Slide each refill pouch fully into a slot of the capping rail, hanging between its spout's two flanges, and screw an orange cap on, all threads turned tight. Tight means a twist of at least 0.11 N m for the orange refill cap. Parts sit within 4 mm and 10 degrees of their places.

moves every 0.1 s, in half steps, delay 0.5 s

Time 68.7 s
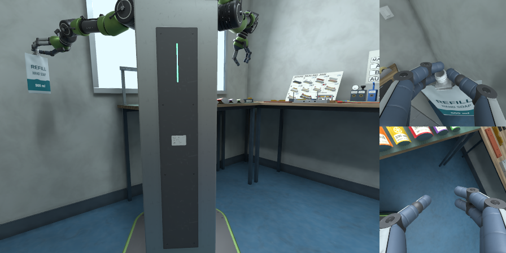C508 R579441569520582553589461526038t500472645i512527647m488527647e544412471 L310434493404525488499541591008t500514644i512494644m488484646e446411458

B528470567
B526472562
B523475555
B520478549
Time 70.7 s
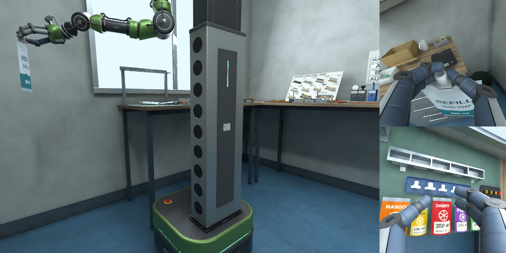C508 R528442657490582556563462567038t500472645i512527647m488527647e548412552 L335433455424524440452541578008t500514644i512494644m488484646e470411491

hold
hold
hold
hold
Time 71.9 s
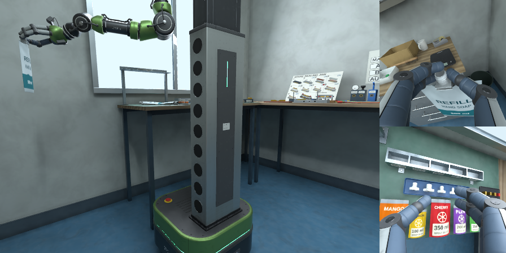C508 R528440654490582557563461567038t500472645i512527647m488527647e548412552 L335434452424525440452540578008t500514644i512494644m488484646e470411491

R447510479491492524500 L493508588503522490500
R435514476488492527500 L496508610503526488500
R429516476488490529500 L499508622503528488500
R425516476486490531500 L505506628501530488500t500494499i500501500m500513495
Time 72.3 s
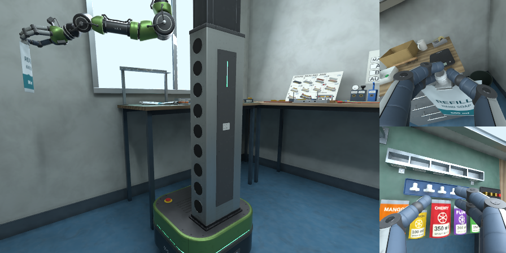C508 R526441654488582555563463568038t500472645i512527647m488527647e548412552 L335434456423526442454541579008t500514644i512494644m488484646e470411491

R425514474484490531500 L511506629501530490500t500492498i500503499m500515494
R426514472482492531500 L519504627501530490500t500489496i500504498m500516493
R426514470482492531500 L525504626500530492500t500487495i500505498m500517493
R426514470480492531500 L533502624498532494500t500486494i500505498m500519492
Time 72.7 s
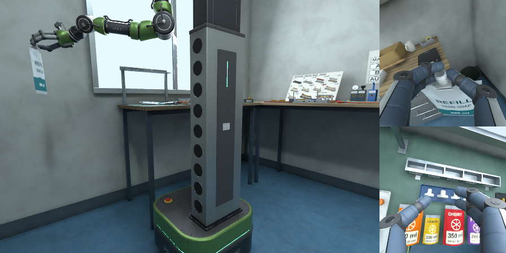C508 R516443651474583550565477573038t500472645i512527647m488527647e548412552 L333436473417531453468542585008t500514644i512494644m488484646e471411490

R428512470480494531500 L539502622498532496500t500485493i500504498m500520491
R428512470478494531500 L547500621498532496500
R430512468478494531500 L555500617500532498500t500486494
R430510468476494531500 L562498614500532498500i500501500
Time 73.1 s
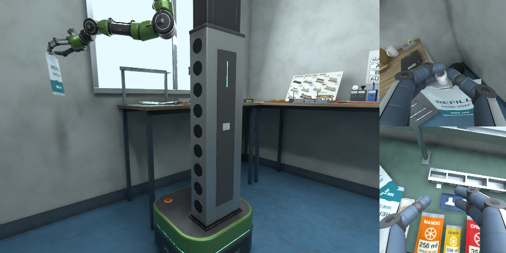C508 R502446646456581540563496577038t500472645i512527647m488527647e548412553 L336437496413537468486544589006t500513645i512497642m488484646e473411488

R430510468474496529500 L568498610500534500500
R430508468474496529500 L574496606502534500500
R432510468472496526500 L578496603502534502500
R432508468472498526500 L582494601504534502500
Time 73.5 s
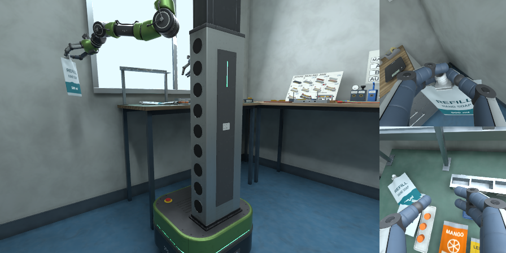C508 R488448641441576528559517579038t500472645i512527647m488527647e548412555 L343437517409539484503545589003t500512644i512500641m488484646e475410484

R434508468471498524500 L584492599504536504500
R434508468469498522500 L587492597504536504500
R434508466469498522500 L587490595506536504500
R434508466467500520500 L589492595506536504500
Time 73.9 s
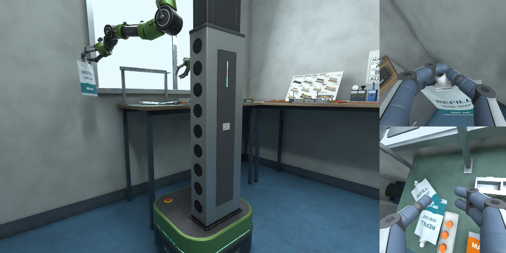C508 R476450636428568515553538576038t500472645i512527647m488527647e548412557 L355437537408538502521545587003t500512644i512501641m488484646e479409479

R434506466467500520500 L589492595506536504500
R434506464465500518500 L589492595506536504500t500488495
R432506464465500518500 L587492595508534504500
R430506462463502516500 L585492597508534504500
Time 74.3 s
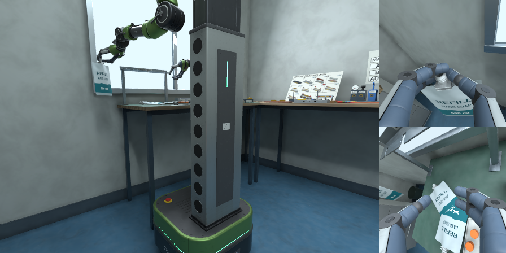C508 R464452630420559503545558568038t500472645i512527647m488527647e546412561 L370436554409536521537544582003t500512644i512501641m488484646e480408472

R430508462461502514500 L582492599508532504500
R426506462459502512500 L574494602508530504500
R426508460457502510500 L562498602508528504500
R430506462459502508500 L543502597508522504500
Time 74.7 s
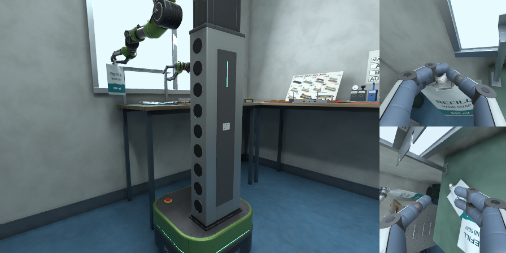C508 R452453624413549491538576554038t500472645i512527647m488527647e543411565 L385435571415533541552543574003t500512644i512501641m488484646e477408467

R440506466464502506500 L521504585506516502500
R459502478476502505500 L504506570504508502500
R477502485486500503500 L493508558t500493498i500498501m500517494
L487508545t500496500i500494503m500513496
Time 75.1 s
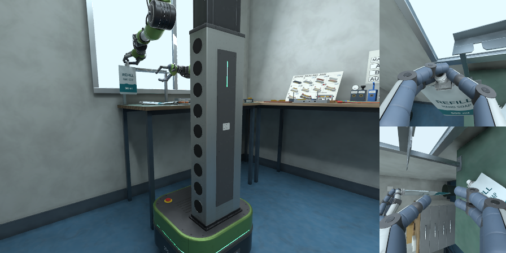C508 R439454618410539482532589533038t500472645i512527647m488527647e539410569 L398434589422528556563541566003t500512644i512501641m488484646e470409469

L488506537t500496499i500493503m500512496
L493504524m500511496
Li500496502m500510497
R500498498 Lm500509497
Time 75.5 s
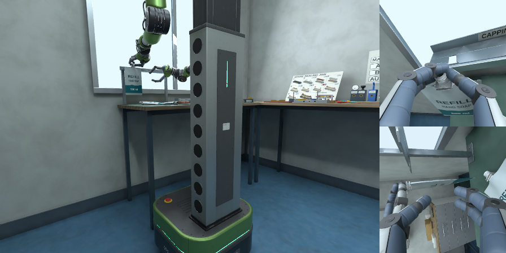C508 R430455613409533476529594517038t500472645i512527647m488527647e534409572 L400435603426526562567541563003t500513645i512501641m488484646e465411478

hold
Lt500495498i500499500
hold
hold
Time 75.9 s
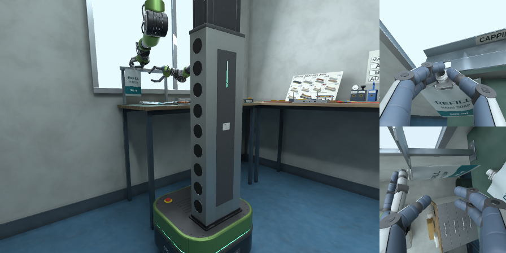C508 R430455613409532476529594516038t500472645i512527647m488527647e534409572 L399436608426526562567541562008t500515646i512494644m488485646e462412483

hold
L502498496t500494498
Li500501500
hold
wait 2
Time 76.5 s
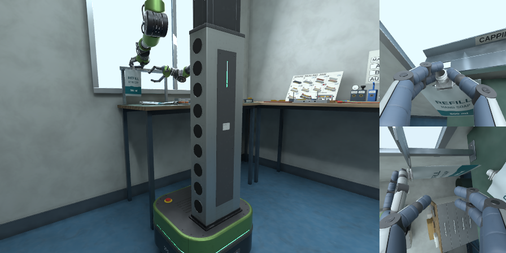C508 R430455613409532476529594516038t500472645i512527647m488527647e534409572 L399436608426526562567541562009t500515646i512493645m488484647e463412483

L498500500502504498500
L496502504504508498500
L494502506504510498500
L492500506504508498500
L492498508502506498500
L492498508
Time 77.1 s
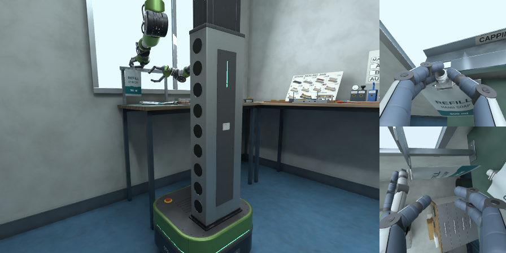C508 R430455613409532476529594516038t500472645i512527647m488527647e534409572 L399436608426526562567541562009t500515646i512493645m488484647e463412483

L493498510
L493500510
hold
hold
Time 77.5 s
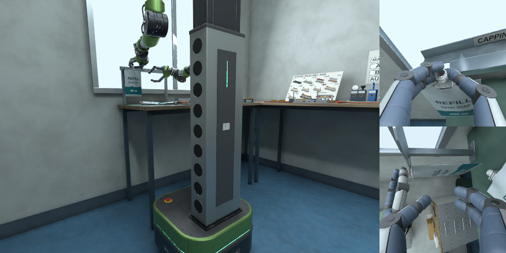C508 R430455613409532476529594516038t500472645i512527647m488527647e534409572 L398437609430525567570538560009t500515646i512493645m488484647e462412484

hold
hold
L500498502
L496498506
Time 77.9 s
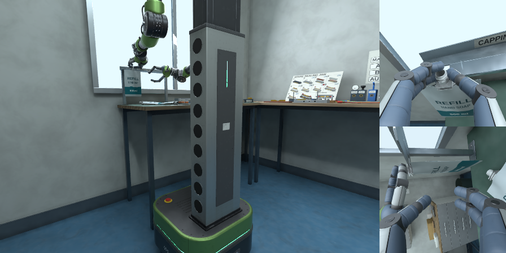C508 R430455613409532476529594516038t500472645i512527647m488527647e534409572 L396437611430525567571538559009t500515646i512493645m488484647e461412486

L494498508
L491498510500498500500
L491498510
L491498514
L489498515
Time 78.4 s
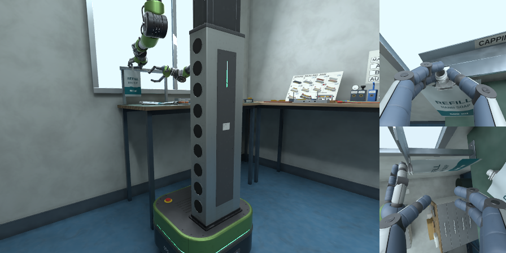C508 R430455613409532476529594517038t500472645i512527647m488527647e534409572 L396437612430525567571538559009t500515646i512493645m488484647e461412487

L487498517
L487498515
L489498511
L494498508
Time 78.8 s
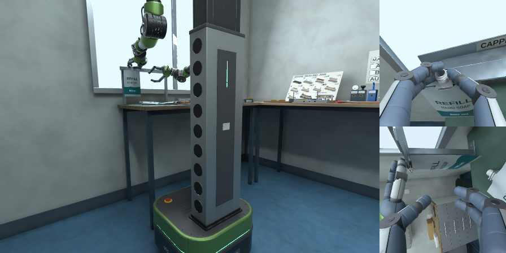C508 R430455613409532476529594516038t500472645i512527647m488527647e534409572 L394437614430525567571538560009t500515646i512493645m488484647e460412489

hold
hold
hold
hold
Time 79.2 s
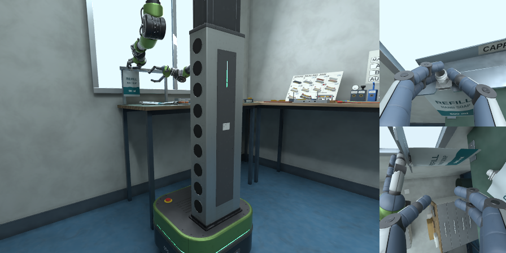C508 R430455613409532476529594516038t500472645i512527647m488527647e534409572 L392436617430525567571538560009t500515646i512493645m488484647e458412493

Lt500496499i500499500m500508498
Lt500498499m500503499
Lt500501500m500499500
Lt500502500i500498500m500498500
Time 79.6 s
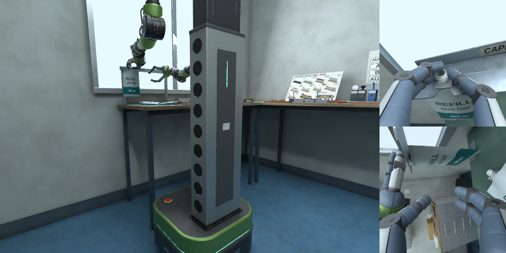C508 R430455613409532476529594516038t500472645i512527647m488527647e534409572 L391436618430525567571538560008t500514646i512493645m488484647e458412493

Lt500503500i500497500m500497500
Lt500504500i500495500m500496500
Lt500509500i500487501m500492500
Lt500507500i500487502m500495500
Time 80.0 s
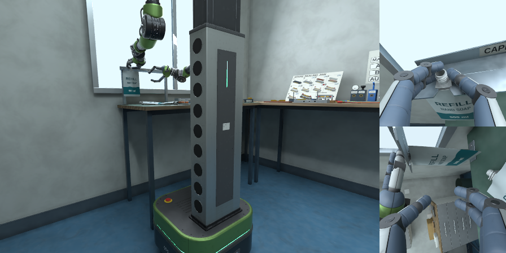C508 R430455613409532476529594516038t500472645i512527647m488527647e534409572 L391436618430525567571538560010t500515646i512493645m488483647e458412493

hold
Li500494501
L502498496
L504490494
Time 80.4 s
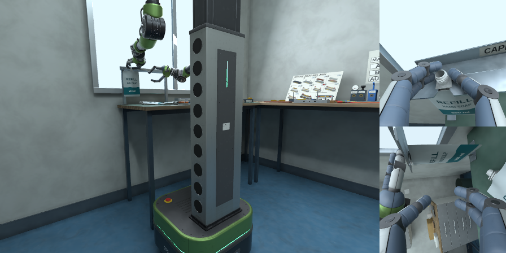C508 R430455613409532476529594516038t500472645i512527647m488527647e534409572 L391436618430525567571538560020t500520646i512487645m488479647e458412493

R502498498 L506478492
R504498498 L511464487500500502500
R506500500 L515456481498502506500
R514502503504502498500 L517460479491506514500
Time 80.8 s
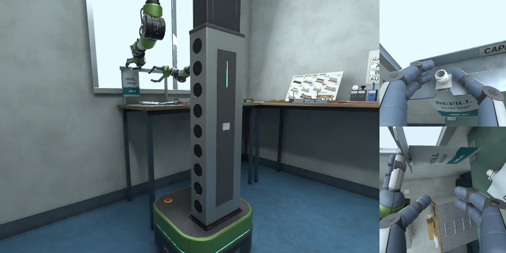C508 R430455613409532476529594516038t500472645i512527647m488527647e534409572 L391436618430525567571538560031t500525646i512477647m488476647e458412493

R520504507506502498500 L519470483487512523500
R527504510508502496500 L523482485480516531500
R531504514510502497500 L527490484478520533500
R531504514510502497500 L531494484476520535500
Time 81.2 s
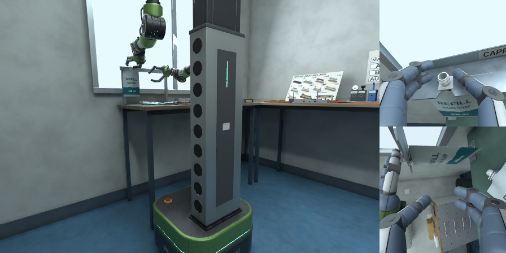C508 R430455613409532476529594516038t500472645i512527647m488527647e534409572 L393432616430525567570539559031t500525646i512476647m488476647e459412491

R533506514510504497500 L533500482474522533500
R531506512510502497500 L537508482472522530500
R533506512510502495500 L539512482472522530500
R531504514510502495500 L541516482470524528500
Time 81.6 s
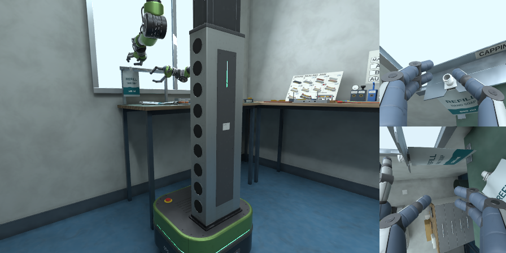C508 R434456615409535478531593520038t500472645i512527647m488527647e536410571 L396428613432521570568555549031t500525646i512476647m488476647e461412488

R531506514508504494500 L541520482470524528500
R531506512508504496500 L541522482470524526500
R531506512510504497500 L543524482470524526500
R531504512510502495500 L545526481470526526500
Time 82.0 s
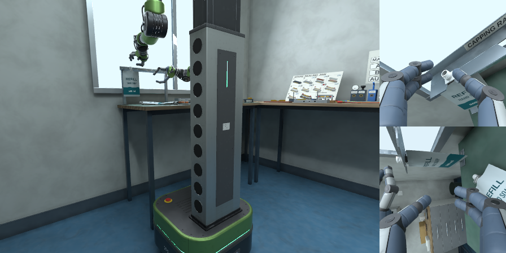C508 R439457617409538482533591525038t500472645i512527647m488527647e539410569 L402429611438520576560574530031t500525646i512476647m488476647e462412485

R531504512510502495500 L547526481471526524500
R531504512508502494500 L547528481471528524500
R531506512508504494500 L545528481469528522500
R531506514508504494500 L545530481469528522500
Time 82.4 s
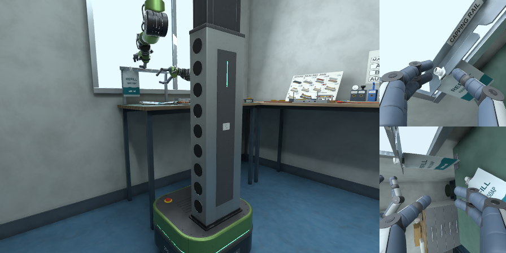C508 R445458620410541486536588529038t500472645i512527647m488527647e541411567 L409433608445524580550586508031t500525646i512476647m488476647e463411482

R531506512508504494500 L547530479469528522500
R531506512510502495500 L547532479471528522500
R531504512510502493500 L549532479471530522500
R531504512508504492500 L547532479471530520500
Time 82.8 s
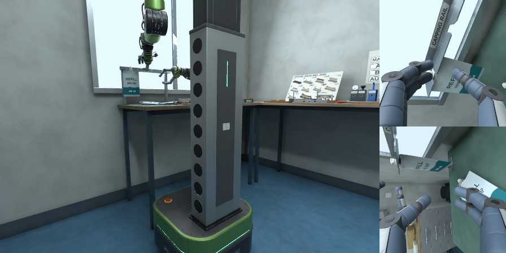C508 R450459622411545490540585534038t500472645i512527647m488527647e543411565 L418438605455531584536592485031t500525646i512476647m488476647e463411479

R531504512508504492500 L547530479469530520500
R531506512508504492500 L547530479469530518500
R531504512508504492500 L547532479469530518500
R531504512508504492500 L547532479471530518500
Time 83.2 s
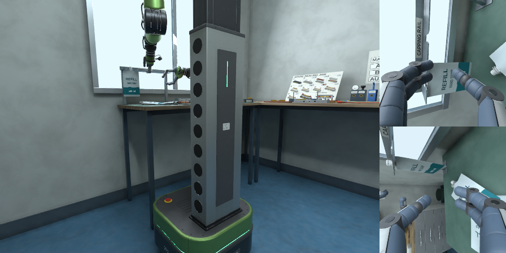C508 R455461625413549494543582538038t500472645i512527647m488527647e544411564 L426443601464541584519591463031t500525646i512476647m488476647e463411477

R533504512508504492500 L547532479471532518500
R533504512508502492500 L547532477471532518500
R533504512508504492500 L547532477469532518500
R531506510508504492500 L548532475469532516500
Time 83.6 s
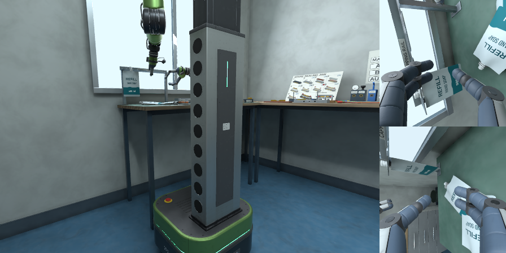C508 R461462627415553498548578540038t500472645i512527647m488527647e546412562 L434449598474553581500584446031t500525646i512476647m488476647e462411477

R531506510508504492500 L547530477469532516500
R531506512508504492500 L548532475471532516500
R531504512508504492500 L548530475471532516500
R533504512509504490500 L548530475471532516500
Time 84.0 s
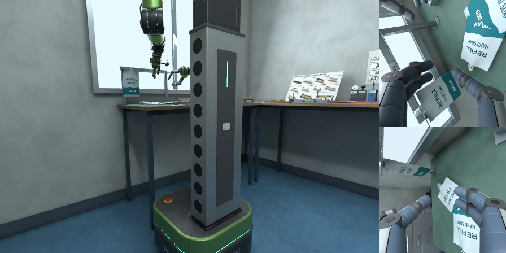C508 R466463630418557503552574543038t500472645i512527647m488527647e547412560 L442455594482564575479572434031t500525646i512476647m488476647e461411478

R533502512509504490500 L548530475469532516500
R533504512507504490500 L546530475469534516500
R533504512507504490500 L546532475469534516500
R533504510507504490500 L545530477471534514500
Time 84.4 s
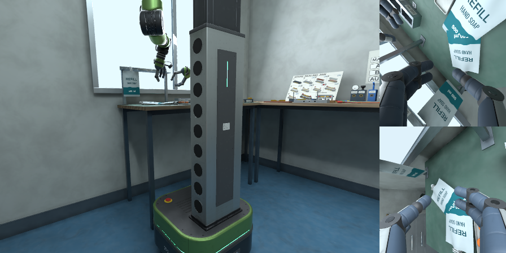C508 R472464632420560508556569545038t500472645i512527647m488527647e547412558 L451461590489575565460557428031t500525646i512476647m488476647e459411480

R533504510509504490500 L546530475471532514500
R533504510509504490500 L544530474471532514500
R533504512509504490500 L542530474471534516500
R533504512507504488500 L542530474471534516500
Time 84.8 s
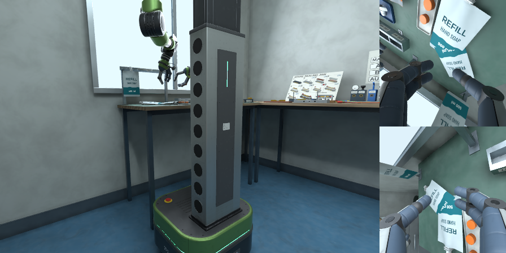C508 R478465635424564512561564547038t500472645i512527647m488527647e548412556 L459467586492585553440538429031t500525646i512476647m488476647e459412484

R535502512507504488500 L541530476473534516500
R535504512507504488500 L539530478473534516500
R535504512507506488500 L535532478473534518500
R535504510507506488500 L531532480473536518500
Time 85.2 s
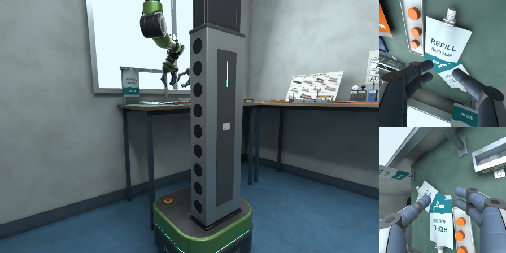C508 R484466637428567517566558548038t500472645i512527647m488527647e548412555 L466472581493592539425520438031t500525646i512476647m488476647e460412488

R535502510507506488500 L529534482475536519500
R535502510507504488500 L523534485475534517500
R533502510507504490500 L519536487477532517500
R528502508507504490500 L513536491481526515500
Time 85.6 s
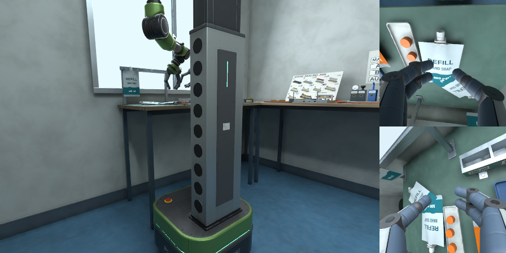C508 R490467639433571521571552548038t500472645i512527647m488527647e548412554 L473478577490596525412503453031t500525646i512476647m488476647e462412493

R522502505 L508536492487520511500
R512500503 L504536496
R506498500500500498500 L500538496
L500528498
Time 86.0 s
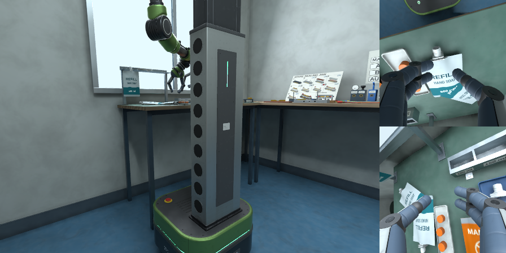C508 R496468642439575526575545548038t500472645i512527647m488527647e548412552 L477484575483598513405487472031t500525646i512476647m488476647e465411498

L500514498500500500500
L500502498
hold
hold
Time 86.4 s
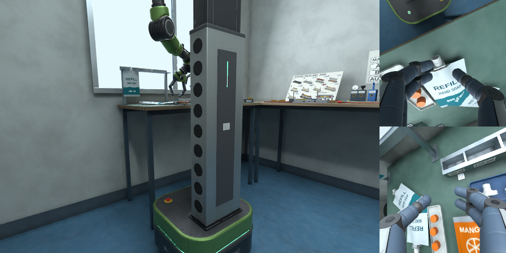C508 R499468643441576528577542548038t500472645i512527647m488527647e548412552 L478491574479597509404480482031t500525646i512476647m488476647e467411502

hold
hold
L498500496
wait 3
L504512498502496502500t500503500i500497500m500497500
L508526498504492502500
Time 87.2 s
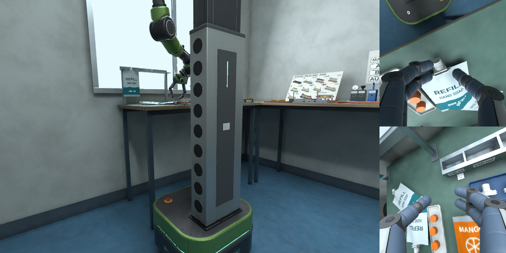C508 R499468643441576528577542548038t500472645i512527647m488527647e548412552 L478493574479597508404480482031t500525646i512476647m488476647e467411502

L510536499i500497500
L506536498502496502500
L502530498
L500524498
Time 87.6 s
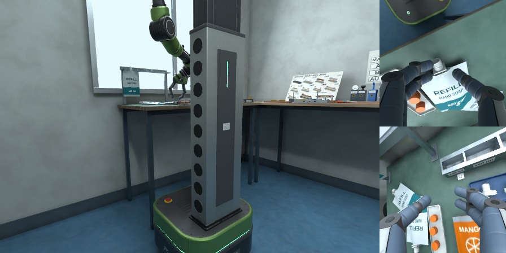C508 R499468643441576528577542548038t500472645i512527647m488527647e548412552 L478493574478597509404480481032t500525646i512476647m488476647e468411502

hold
hold
hold
hold
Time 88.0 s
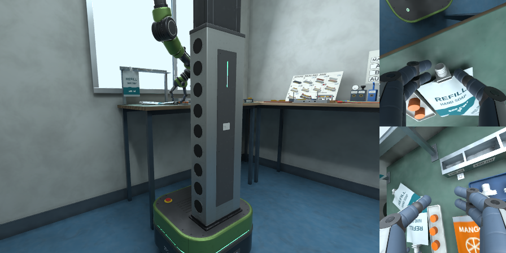C508 R499468643441576528577542548038t500472645i512527647m488527647e548412552 L479499574476597509405479478037t500528646i512473647m488473647e470410506

L498504496t500491500i500509500m500509500
L498506496502500500500t500487500i500512500m500513500
L498506496t500487500i500512500m500513500
Lt500498499i500501500m500503499
Lt500495498i500504499m500505498
